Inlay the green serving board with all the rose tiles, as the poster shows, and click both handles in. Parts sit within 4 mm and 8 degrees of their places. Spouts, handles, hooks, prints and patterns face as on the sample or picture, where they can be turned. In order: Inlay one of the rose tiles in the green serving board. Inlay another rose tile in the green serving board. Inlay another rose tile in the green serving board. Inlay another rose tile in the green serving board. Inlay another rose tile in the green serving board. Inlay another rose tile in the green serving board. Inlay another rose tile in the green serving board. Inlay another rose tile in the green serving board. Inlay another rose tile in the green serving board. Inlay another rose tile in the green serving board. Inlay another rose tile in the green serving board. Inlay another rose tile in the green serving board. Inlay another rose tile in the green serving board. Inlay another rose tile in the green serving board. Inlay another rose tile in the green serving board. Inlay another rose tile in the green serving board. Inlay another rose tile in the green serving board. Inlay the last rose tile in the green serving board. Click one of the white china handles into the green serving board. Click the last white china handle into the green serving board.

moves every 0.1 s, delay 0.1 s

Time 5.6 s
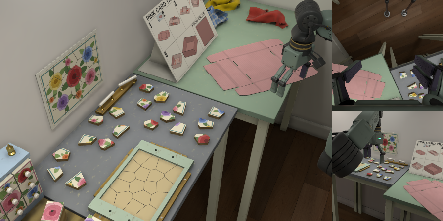C543 R597693488500600500422500437120e679665470

hold
B503501505
B509505517
B519510533
B527515548
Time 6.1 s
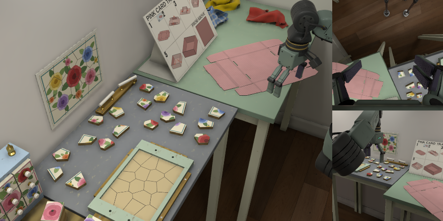C543 R589692487500600500425500434120e671665472

B534520561
B538522568
B539523570
B538522567
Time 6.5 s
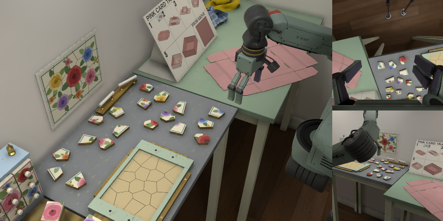C543 R551693479500600500439500421120e635665479

B533519560
B527515548
B519511535
B509505517
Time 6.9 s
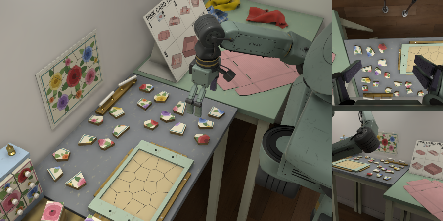C543 R523693467500600500451500413120e606665480

hold
hold
hold
hold
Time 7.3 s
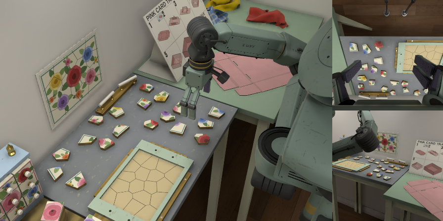C543 R522693466500600500452500412120e605665480

hold
hold
R500503501500501500460
R501508502500503500460
R504520505500508500460e515495491
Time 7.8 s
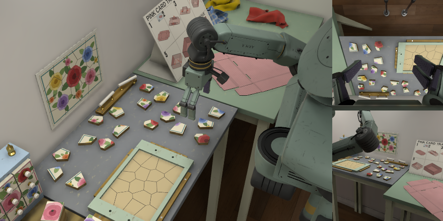C543 R522694467500600500450500413114e605666480

R507532508500514500460e523493486
R509542511500521500460e523501488
R510550513500526500460e521510492
R510554514500530500467e519515495
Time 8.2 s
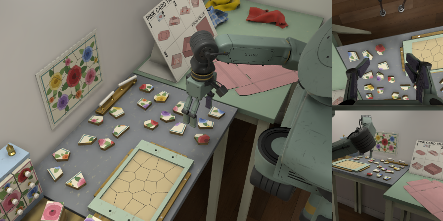C543 R525711471500600500428500430080e614666475

R510552513500529500500e516523500
R509547511500525501500e514523500
R508540510500518501500e512517498
R506524506501510500500
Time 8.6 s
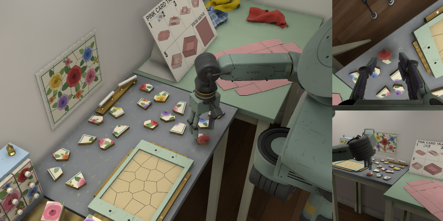C543 R529730476500600499409500460056e620674475

R503513503501505500500
R501504501500502500500
hold
hold
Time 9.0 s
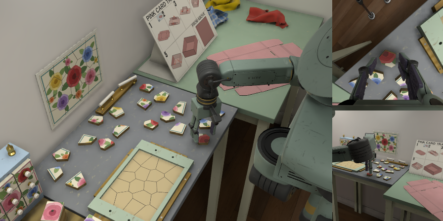C543 R530734477500600499407500464056e621675475

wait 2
R500504500500499500500
R500507501501498500500
R500509501
R501509500500499500500
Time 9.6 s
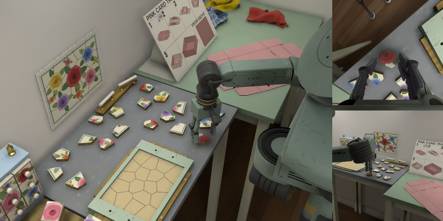C543 R530736477500600500407500463056e621676475

R501506500
R500503500
hold
hold
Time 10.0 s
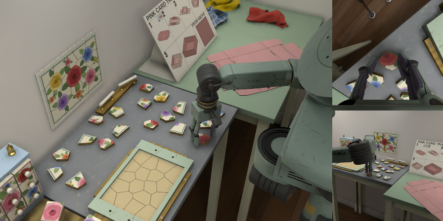C543 R530738477500600500407500462056e621677475

hold
R500501500500500500486
hold
hold
hold
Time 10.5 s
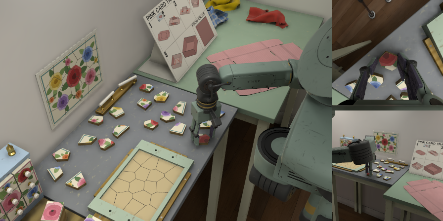C543 R530738477500600500407500462047e621677475

hold
hold
R500500500500500500494
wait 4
R500494500
R500488500
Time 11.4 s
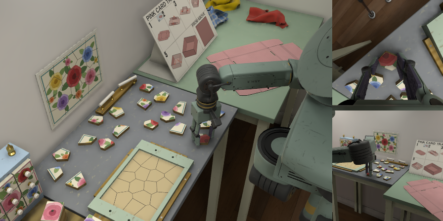C543 R530737477500600500407500462047e621677475

R498481498500499500500
R495479495500497500500
R486482487500490500500
R475488477500483500500
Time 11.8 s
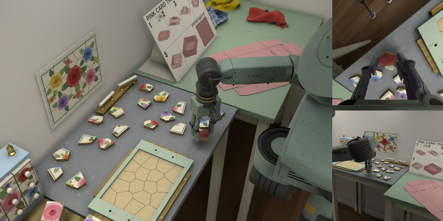C543 R528729474500600500410500457047e618673476

R464494467500473500500
R456498460500465500500
R452500456500459500500
R451501455499457500500e430500520
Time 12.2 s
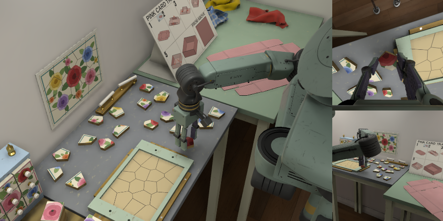C543 R510728459500600501440501420047e596672486

R451501455499455500500e427501514
R450501454499454501500e424504508
R451503455500457501500
R453504457500461501500
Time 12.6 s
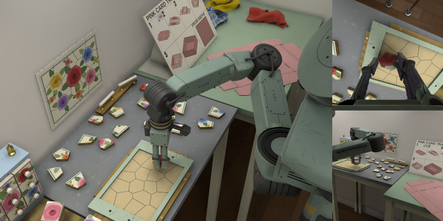C543 R490729440501600500500500400047e564673490

R460505464500470501500
R469505472499478501500
R480503483499487501500
R490502492500493501500
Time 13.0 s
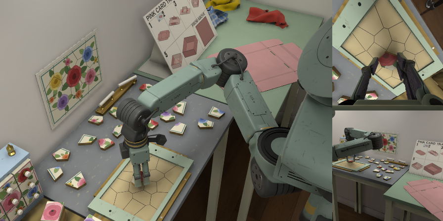C543 R476730428501600500534500406047e544675487

hold
hold
R500500500
hold
hold
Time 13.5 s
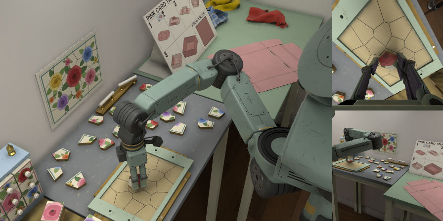C543 R475731428500600500536501407047e543676487

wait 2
R500501500
R500503500
R500505499
R500506499
R500506500
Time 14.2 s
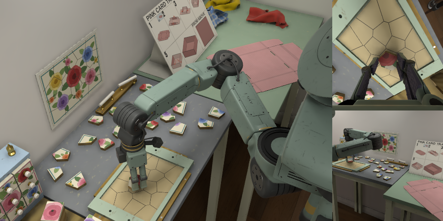C543 R475732427500600501536501407047e543676487

R500507500
R500506500
R500505500
hold
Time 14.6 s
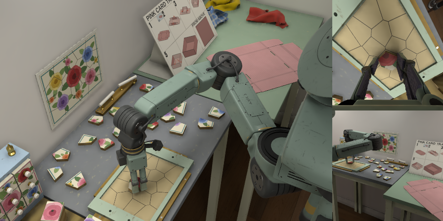C543 R475735427500600500536500407047e543678487

R500501500
hold
hold
R500500500499501500525
hold
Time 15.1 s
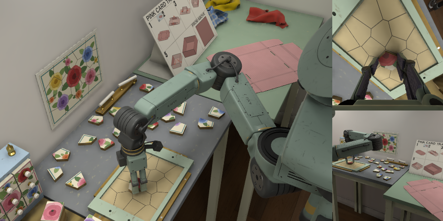C543 R475735427500600500535500406047e543678487

R500500500500500500500
hold
hold
hold
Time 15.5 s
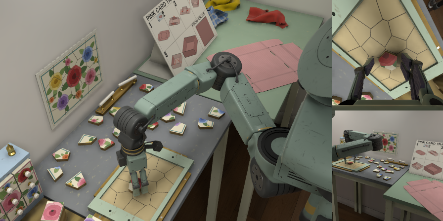C543 R475735427500600500535500406072e543678487

R500498501
R500494500
R500490502500501500500
R499488504500502500500
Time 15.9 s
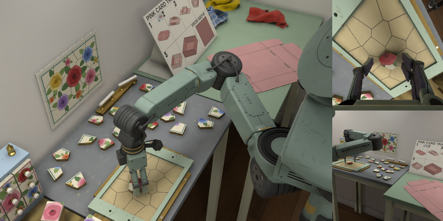C543 R475733428500600500535500406072e543677487

R496490514500506500500
R492493527500512500500
R488496543500521500500
R485499554500530500500
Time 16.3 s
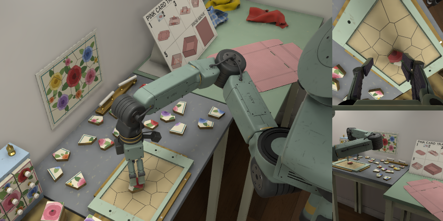C543 R472730438500600500518500402072e547676488

R482501561500537500500
R481502564500542500500e511494501
R481503565500543500500
R482505564501540500500
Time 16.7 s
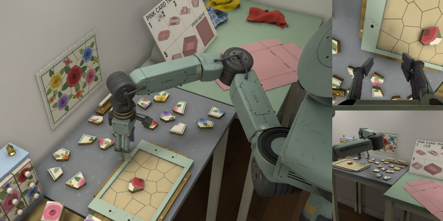C543 R465730464500600499463499407072e552674489

R484508559501534500500
R486509549501526500500
R489508536501518500500
R493505520501509501500
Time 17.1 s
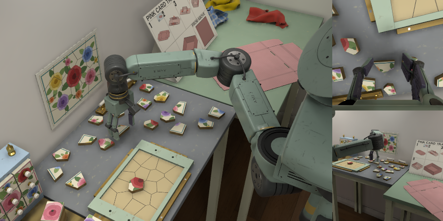C543 R460733485501600499430500429072e550676489

R497503508501503501500
hold
hold
hold
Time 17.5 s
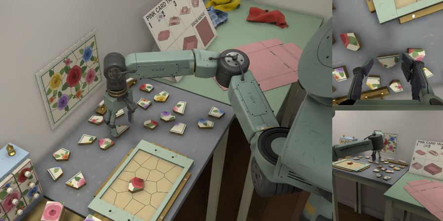C543 R459734487500600500428500431072e549677489

hold
hold
R500504500
R499508501
R499510501
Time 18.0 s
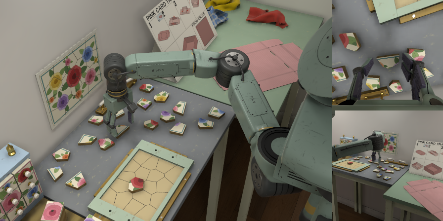C543 R459736487500600500428500431072e549677489

R499509500
R500507500
R500504500
R500502500
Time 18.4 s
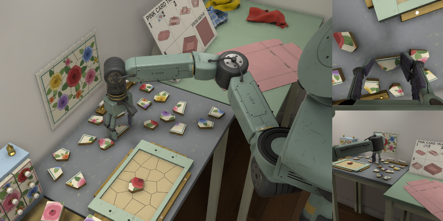C543 R459738487500600500428500431072e549679489

hold
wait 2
R500500500500500500486
hold
hold
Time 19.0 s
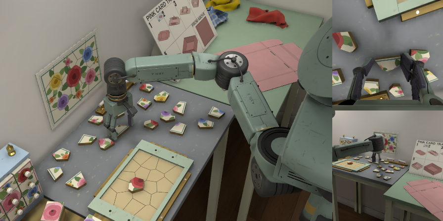C543 R459739487500600500428500431071e549679489

hold
hold
hold
R501500500500500500494
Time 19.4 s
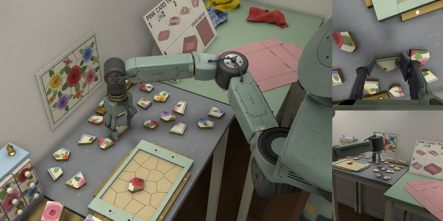C543 R459739487500600500428500431063e549679489

hold
hold
hold
R499494500
R500488500
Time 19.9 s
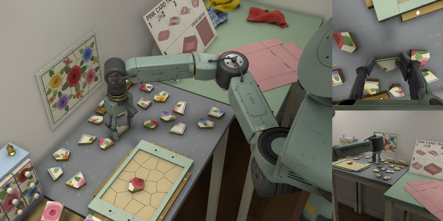C543 R459738487500600500428500431063e549678489

R502481496
R505479491
R511481477
R518487462500499499500
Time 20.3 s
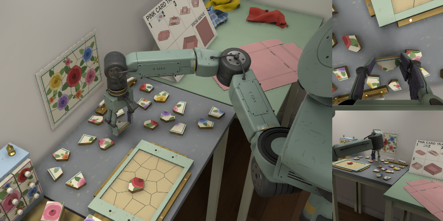C543 R461730483500600500428500431063e551674489

R524493450500497499500
R528498443499496500500
R530500440499496500500
R530500440499495499500
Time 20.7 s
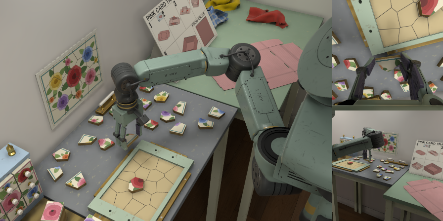C543 R472728460499600501431500428063e558670489

R530501438499495499500
R530502439499495499500
R530503439499495499500
R530504439499496500500e484507499
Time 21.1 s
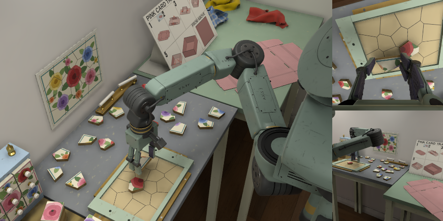C543 R484729435500600501436501423063e557667487

R527505445499497500500e480508499
R523505454
R516503468499499499500
R508502483
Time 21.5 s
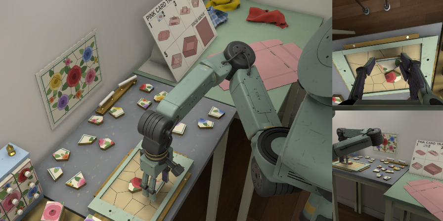C543 R493731416500600501439501421063e550667486

R502501493
hold
R500500500500499500500
hold
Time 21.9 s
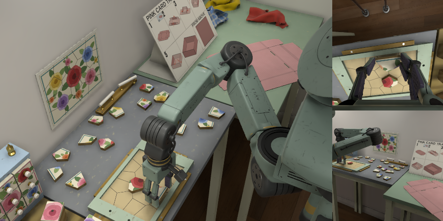C543 R493731414500600500439500421063e548667486

R500500500
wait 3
R500501500
R500503499
R500505499
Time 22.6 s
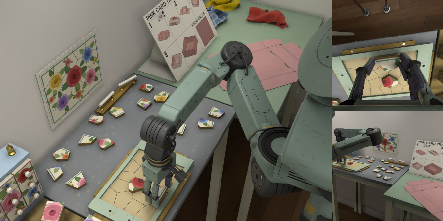C543 R493731414500600500439500420063e548668486

R500506500
R500507500
R500507500
R500506500
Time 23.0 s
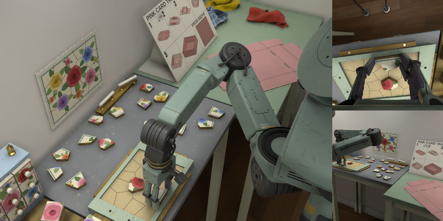C543 R493734414500600500439500420063e548669486

R500505500
hold
hold
hold
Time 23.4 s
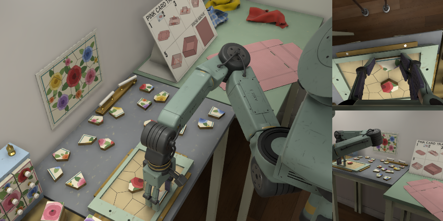C543 R493736414500600500439500420063e547669486

R500500500500500500510
R500500500500500500507
hold
hold
